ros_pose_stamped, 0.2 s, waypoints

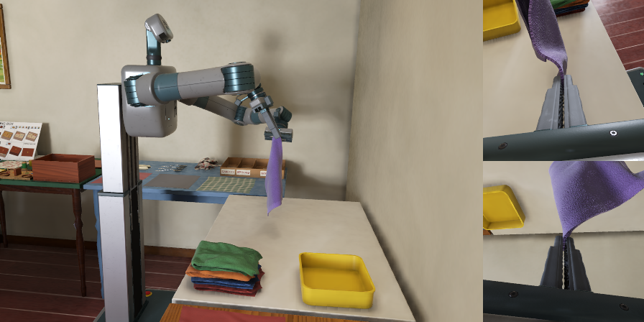R 596 -105 1212, 49 -14 -86, 28 96 0, 4. L 580 59 1075, -13 -70 -70, -99 15 3, 3. Base. Camera 611 -1740 1472, -10 97 -22, 99 10 2
right_pose: {position: {x: 0.5959, y: -0.1049, z: 1.2116}, orientation: {x: 0.136, y: 0.955, z: -0.036, w: 0.262}}
right_gripper: {position: 0.0038}
left_pose: {position: {x: 0.5804, y: 0.0592, z: 1.0750}, orientation: {x: 0.605, y: -0.696, z: 0.240, w: 0.304}}
left_gripper: {position: 0.0034}
base: {forward: 0.0000, left: 0.0000, turn_left: 0.000}

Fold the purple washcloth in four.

right_pose: {position: {x: 0.5876, y: -0.1107, z: 1.2000}, orientation: {x: 0.228, y: 0.943, z: -0.058, w: 0.235}}
right_gripper: {position: 0.0063}
left_pose: {position: {x: 0.5742, y: 0.0665, z: 1.0804}, orientation: {x: 0.624, y: -0.697, z: 0.220, w: 0.277}}
left_gripper: {position: 0.0036}
base: {forward: -0.0001, left: 0.0001, turn_left: 0.000}
